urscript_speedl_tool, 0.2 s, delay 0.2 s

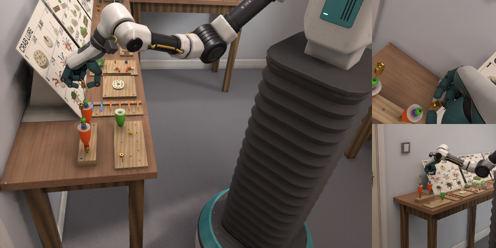R -247 509 763, 0 100 -1, -98 0 -19, 10, tips 18 29 107, 18 65 108, 7 43 74, -10 40 66, -21 39 60. Base. Camera 691, 6 62 78, 100 -10 0

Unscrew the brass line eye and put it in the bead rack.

speedl(in_tool([0.000, -0.003, 0.001, -0.01, 0.02, 1.90]), a=5)
rq_move(229)
set_thumb([0.000, 0.000, 0.000])
set_index([0.000, 0.000, 0.000])
set_middle([0.000, 0.000, 0.000])
set_ring([0.000, 0.000, 0.000])
set_little([0.000, 0.000, 0.000])
set_base([0.000, 0.000, 0.00])
